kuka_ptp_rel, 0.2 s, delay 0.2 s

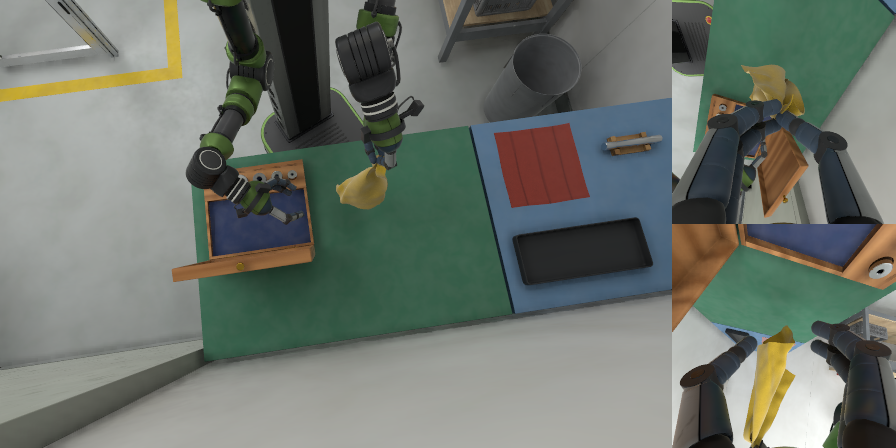R joints 45 -9 123 61 -82 166, 431 -310 177, 30 64 -71, -95 18 -24, 59, tips 0 -39 145, 12 38 147, -12 37 146. L joints -45 37 113 -30 -105 -161, 513 -120 382, 17 -1 -99, 98 -11 17, 0, tips 0 0 144, 12 -11 146, -12 -9 146. Torso joints 698. Base. Camera 698 -356 1111, -16 11 -98, 55 83 0

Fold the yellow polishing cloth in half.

R: GRIP(60.1)
L: GRIP(0.5)
